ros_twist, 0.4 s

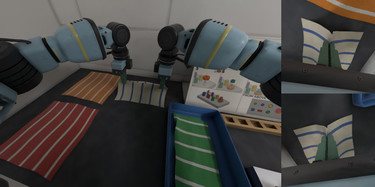R 602 -58 71, 0 0 -100, -99 15 0, 2. L 627 131 71, 1 0 -100, 99 -13 0, 2. Base. Head 6 43. Camera 230 8 362, 73 7 -68, 10 -100 0

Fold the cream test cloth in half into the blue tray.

right_twist: {linear: {x: -0.006, y: 0.000, z: 0.078}, angular: {x: 0.00, y: 0.00, z: 0.00}}
right_gripper: {position: 0.003}
left_twist: {linear: {x: -0.004, y: 0.000, z: 0.079}, angular: {x: 0.00, y: 0.00, z: 0.00}}
left_gripper: {position: 0.003}
cmd_vel: {linear: {x: 0.000, y: 0.000}, angular: {z: 0.000}}
head: {pan: 0.00, tilt: 0.00}
